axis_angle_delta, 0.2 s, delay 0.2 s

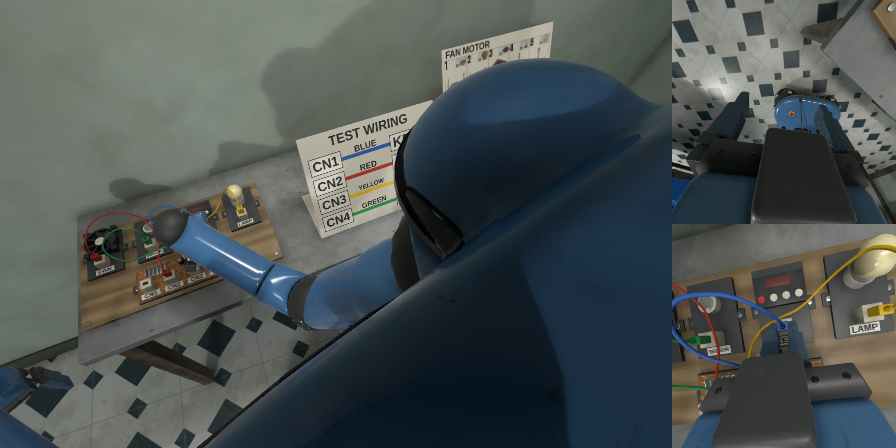R 657 -153 62, 51 -24 -83, -43 -90 0, 15. L 531 287 90, 0 0 -100, 0 -100 0, 94. Base. Head -49 58. Camera 77 -53 798, 35 -40 -84, -75 -66 0

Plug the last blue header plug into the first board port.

right position: 0.0 0.1 0.1; rotation: 0.85 0.49 0.21 0.3; gripper: 2.5
left position: -0.1 0.0 0.0; rotation: -0.26 -0.97 0.00 0.1
base: 0.0 0.0 0.0
